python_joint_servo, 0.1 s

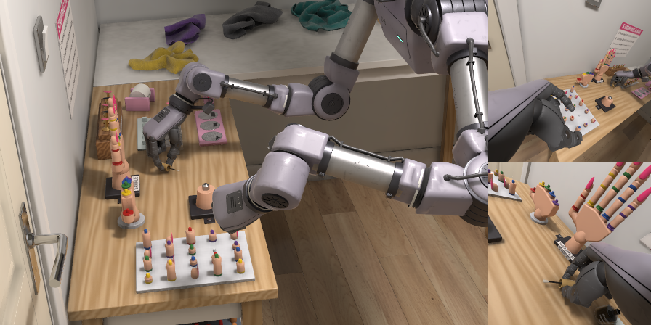R joints 18 -5 91 12 -73 -22, 581 -187 23, 3 5 -100, 92 38 5, 1, tips 13 34 124, 21 57 125, 5 44 63, -12 42 56, -28 39 52. L joints 3 58 114 95 -68 23, 441 312 182, -29 -67 -69, -96 25 16, 23, tips 15 -20 125, 23 -73 125, 5 -43 74, -11 -40 66, -27 -38 59. Torso joints 489. Base. Camera 565 1565 949, -9 -88 -47, -99 13 -5
right.servo_j([0.320, -0.086, 1.588, 0.204, -1.270, -0.378])
right.gripper.move(0.001)
right.move_thumb(0.013, 0.034, 0.124)
right.move_index(0.021, 0.057, 0.125)
right.move_middle(0.005, 0.044, 0.063)
right.move_ring(-0.012, 0.042, 0.056)
right.move_little(-0.028, 0.039, 0.052)
left.servo_j([0.049, 1.010, 1.986, 1.658, -1.183, 0.403])
left.gripper.move(0.023)
left.move_thumb(0.015, -0.020, 0.125)
left.move_index(0.023, -0.073, 0.125)
left.move_middle(0.005, -0.043, 0.074)
left.move_ring(-0.011, -0.040, 0.066)
left.move_little(-0.027, -0.038, 0.059)
torso.move(0.489)
base.move(0.000, 0.000, 0.000)

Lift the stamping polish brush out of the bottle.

right.servo_j([0.291, -0.135, 1.607, 0.130, -1.249, -0.343])
right.gripper.move(0.000)
right.move_thumb(0.021, 0.061, 0.113)
right.move_index(0.019, 0.030, 0.111)
right.move_middle(0.005, 0.045, 0.063)
right.move_ring(-0.012, 0.043, 0.055)
right.move_little(-0.027, 0.040, 0.051)
left.servo_j([0.051, 1.006, 1.986, 1.655, -1.184, 0.404])
left.gripper.move(0.024)
left.move_thumb(0.014, -0.020, 0.124)
left.move_index(0.023, -0.074, 0.125)
